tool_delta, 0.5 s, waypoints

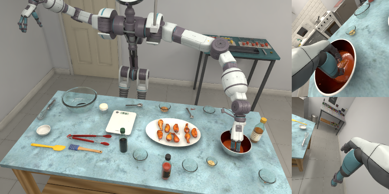R -861 611 1649, 0 100 -1, -54 -1 -84, 119, tips 21 -14 152, 30 130 154, 6 130 155. L 567 1032 863, 13 99 -3, 24 -1 97, 27, tips 21 -33 153, 30 -81 155, 6 -79 154. Base. Camera 1060, 2 61 79, 100 -3 0

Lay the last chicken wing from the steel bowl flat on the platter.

R500501500t500500500i500500500m500500500 L502503501500505500484t501491498i500506498m500502499 B500500499
